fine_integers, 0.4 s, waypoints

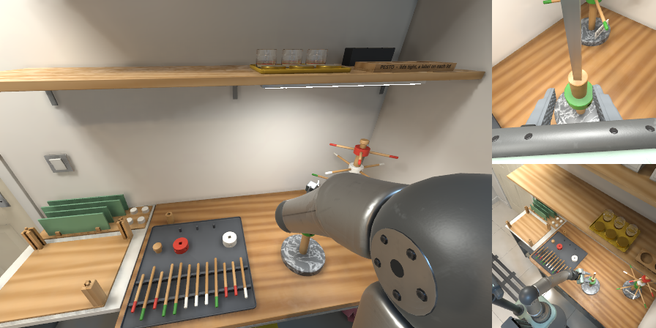R 470 -135 239, 57 -51 -64, -67 -74 -1, 52. Base. Head -9 30. Camera 20 136 725, 85 -13 -51, -15 -99 0
46989,-13513,23890,24271,-9447,11346,5152,0,0,0,-1513,5317

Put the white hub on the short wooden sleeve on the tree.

49777,-1402,18702,24354,-9340,11287,7752,-6,-19,0,-1506,5322
